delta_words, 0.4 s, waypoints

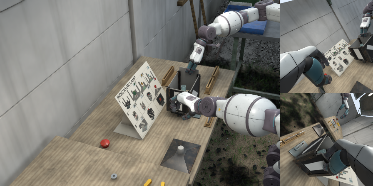R 242 1045 1706, -40 91 11, -36 -4 -93, 0, tips 22 47 152, 34 67 154, 9 66 154. L 132 938 1166, -27 91 32, 59 42 -69, 37, tips 22 -29 153, 34 -87 155, 9 -87 155. Base. Camera 2029, -4 57 82, 100 6 0

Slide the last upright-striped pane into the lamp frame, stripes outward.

R left 1 down 32 away 1 tipaway 0t503521492i498491496m499488494 L right 0 close 1t500500501i500500500m500500500 B500500500
